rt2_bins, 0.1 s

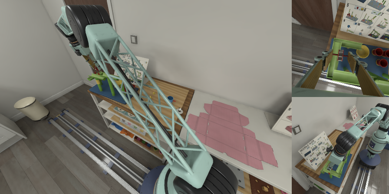R 1042 329 241, 23 -23 -94, -69 -72 1, 58. Base. Head -20 43. Camera 58 182 666, 69 -25 -68, -34 -94 0

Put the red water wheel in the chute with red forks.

0 129 129 125 127 128 126 175 128 128 128 128 128
